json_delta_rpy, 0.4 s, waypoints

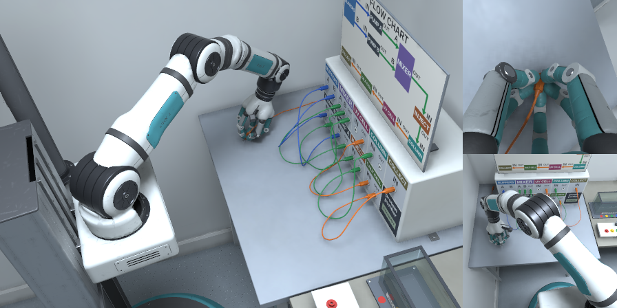R 495 376 18, -44 -2 -90, 2 100 -4, 12, tips 0 -15 144, 15 -5 144, 8 10 144, -8 12 144, -14 -5 144. Camera 163 -771 1170, 16 68 -72, 94 -33 -10

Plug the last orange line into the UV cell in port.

{"arm": {"position": {"x": 1.0, "y": -1.1, "z": 8.3}, "rotation": {"roll": -1.0, "pitch": 4.6, "yaw": 0.5}, "grip": 0.00, "thumb": {"thumb_x": 0.0, "thumb_y": 4.0, "thumb_z": -2.0}, "index": {"index_x": -6.0, "index_y": 2.0, "index_z": -3.0}, "middle": {"middle_x": -4.0, "middle_y": -5.2, "middle_z": -2.8}, "ring": {"ring_x": 3.5, "ring_y": -5.3, "ring_z": -3.1}, "little": {"little_x": 6.0, "little_y": 2.0, "little_z": -3.0}}}
